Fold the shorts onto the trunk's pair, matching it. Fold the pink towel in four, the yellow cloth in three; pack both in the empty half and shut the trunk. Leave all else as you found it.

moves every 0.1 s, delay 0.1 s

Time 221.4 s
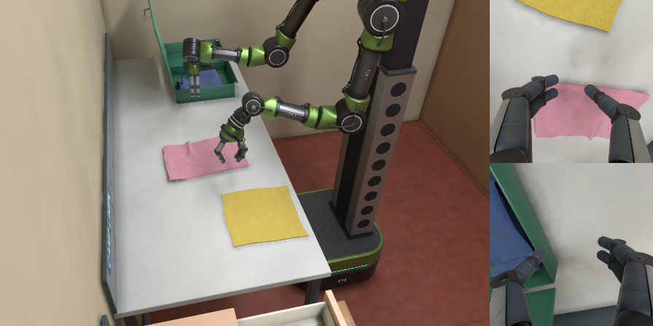C540 R447760685500600500503500400078t500452646i512548647m488547646e533711678 L488765571494600498408494462039t500529646i512472647m488472647e593721577

R501496515500494500500t500505500i500495500m500495500
R501497514500495500500t500508500i500492500m500495500
R502499513500495501500t500505500i500495500m500495500
R502500513500495501500t500505500i500495500m500495500
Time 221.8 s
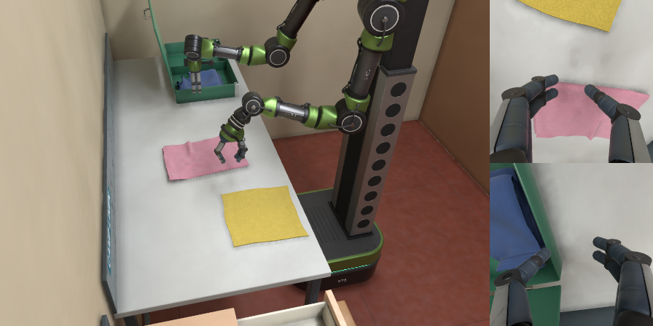C540 R447759690500600500511500401064t500459646i512540647m488540646e535712680 L488765571494600498408494462039t500529646i512472647m488472647e593721577

R502501513500496500500t500505500i500495500m500495500
R501501513500496500500t500505500i500495500m500495500
R501501513500497500500t500505500i500495500m500495500
R501502512500497500500t500506500i500495500m500495500
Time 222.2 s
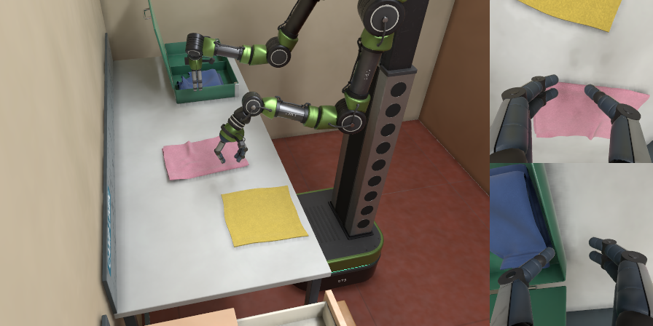C540 R448759695500600500517500401051t500466646i512534647m488534647e536713682 L488765571494600498408494462039t500529646i512472647m488472647e593721577

R501502511500497500500t500505500i500495500m500495500
R501503511500497500500t500505500i500494500m500495500
R501503511500497501500i500495500m500495500
R501503510500497501500t500506498i500496499m500496499
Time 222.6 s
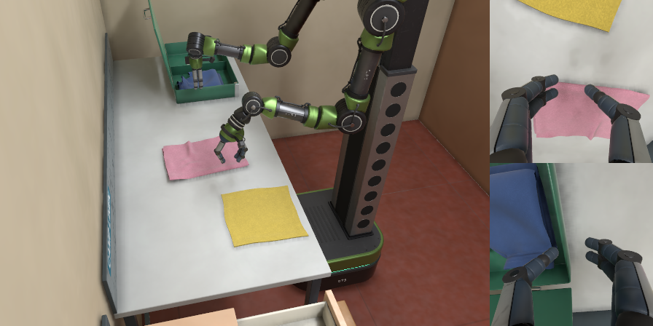C540 R447760699500600500520500402039t500472646i512528647m488528647e537713683 L488765571494600498408494462039t500529646i512472647m488472647e593721577

R501503508t500514496i500490498m500490498
R501502507500498500500t500503500i500498500m500499500
Rt500506498i500494498m500495499
R501500502t500494502i500503501m500502501
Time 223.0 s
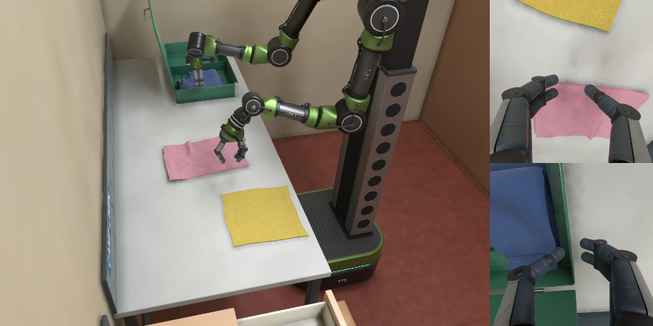C540 R447761702500600500523500403024t500480644i512522646m488523646e538714684 L488765571494600498408494462039t500529646i512472647m488472647e593721577

Rt500495501
hold
hold
hold
hold
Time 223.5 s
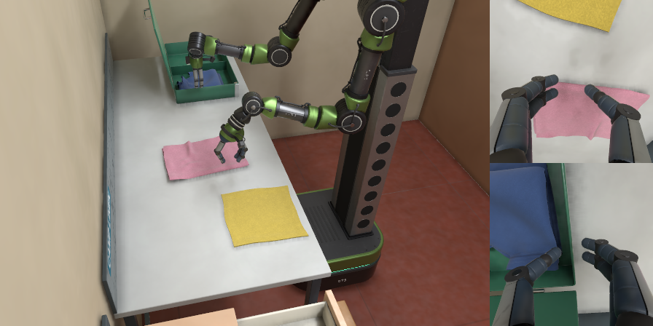C540 R447762702500600500523500403031t500475645i512524647m488524646e538714684 L488765571494600498408494462039t500529646i512472647m488472647e593721577

hold
R501500501
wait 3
R502502500i500499500
R502505499
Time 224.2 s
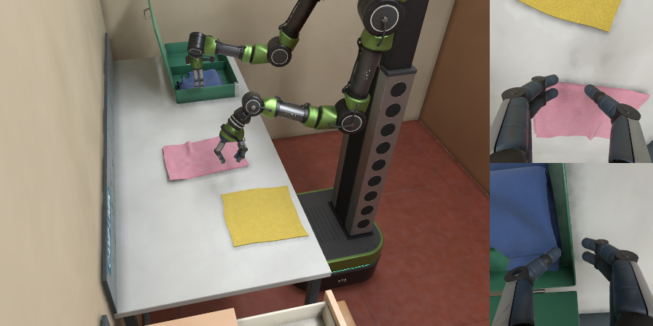C540 R447762702500600500523500403031t500475645i512524647m488524646e538714684 L488765571494600498408494462039t500529646i512472647m488472647e593721577

R502509499t500504499i500496499m500497499
R501512499t500503500i500497500m500497500
R501513500t500506499i500495499m500496499
R501514500t500501501i500499501m500499501
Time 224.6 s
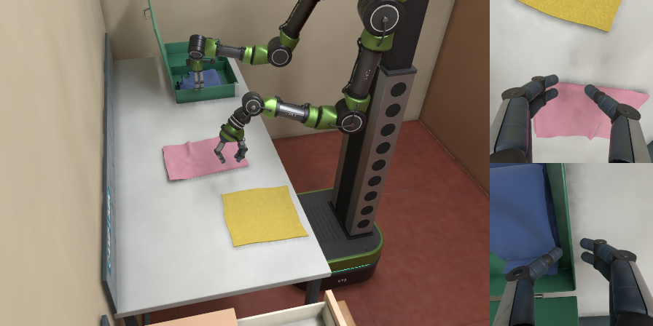C540 R448765702500600500523500403026t500478645i512521646m488521646e538714684 L488765571494600498408494462039t500529646i512472647m488472647e593721577

R501512500t500502500i500497500m500498500
R501510500t500507498i500494498m500494499
Rt500499500i500501500m500499500
hold
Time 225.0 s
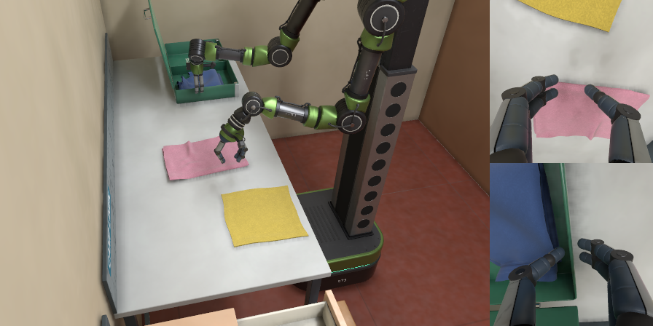C540 R448770702500600500523500403017t500483644i512516646m488518646e538714684 L488765571494600498408494462039t500529646i512472647m488472647e593721577

Ri500504501
Rt500502501i500498501m500498501
Rt500505499i500495499m500496499
Rt500502500i500497500m500498500
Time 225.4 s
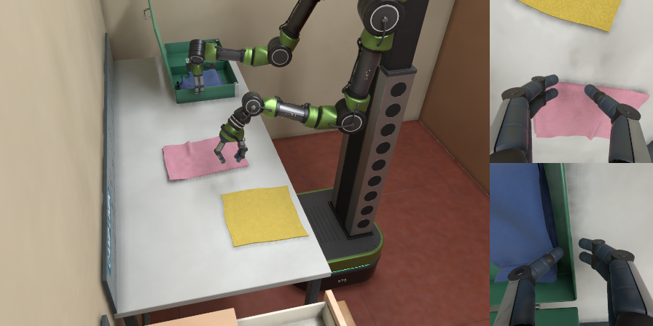C540 R448770702500600500523500403021t500480645i512519647m488518647e538714684 L488765571494600498408494462039t500529646i512472647m488472647e593721577

Rt500506498i500495498m500495498
Rt500512496i500491497m500491497
Rt500499500i500500501m500501500
Rt500505498i500495499m500496499
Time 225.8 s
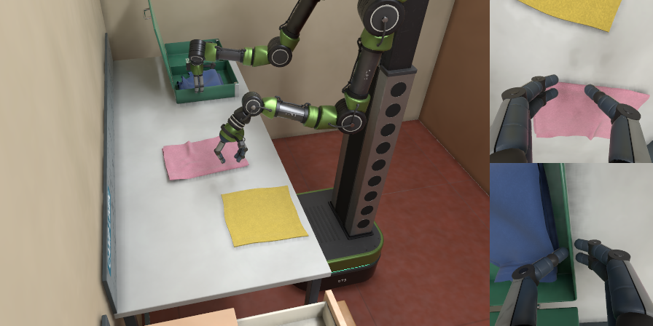C540 R448770702500600500523500403005t500489643i512512645m488512644e538714684 L488765571494600498408494462039t500529646i512472647m488472647e593721577

Rt500512495i500490496m500490497
Rt500519491i500485493m500485494
Rt500514493i500489495m500489495
R501499499t500511495i500490497m500491497
